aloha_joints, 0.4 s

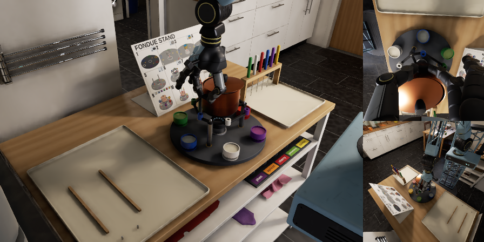R joints 28 29 23 121 -20 31 15, 614 -90 204, 5 0 -100, 99 -11 5, 21, tips 0 -24 175, 30 101 174, 0 20 177, -30 101 174. Torso joints 644. Camera 71 637 727, 55 -61 -57, -74 -67 0
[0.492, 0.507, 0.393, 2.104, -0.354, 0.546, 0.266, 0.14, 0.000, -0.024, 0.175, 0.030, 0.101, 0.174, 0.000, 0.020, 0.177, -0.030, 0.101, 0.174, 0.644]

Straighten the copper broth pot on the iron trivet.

[0.491, 0.507, 0.393, 2.104, -0.354, 0.546, 0.267, 0.04, 0.000, -0.006, 0.168, 0.030, 0.094, 0.176, 0.000, -0.007, 0.166, -0.030, 0.096, 0.176, 0.644]
